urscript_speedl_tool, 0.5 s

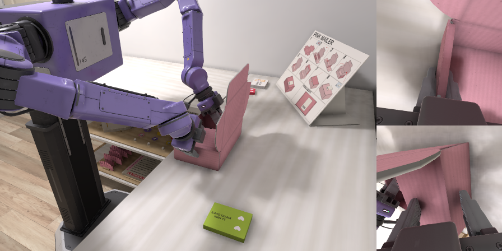R 15 459 691, 29 74 61, -32 67 -67, 63. L 117 513 883, 50 83 -24, -44 1 -90, 13. Base. Camera 1336, -1 50 87, 100 3 0

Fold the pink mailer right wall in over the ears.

speedl(in_tool([0.002, 0.012, 0.024, -0.58, 0.12, -0.01]), a=5) # right
rq_move(118) # right
speedl(in_tool([0.000, 0.000, 0.000, 0.00, 0.00, 0.00]), a=5) # left
rq_move(245) # left
set_base([0.000, 0.000, 0.000])
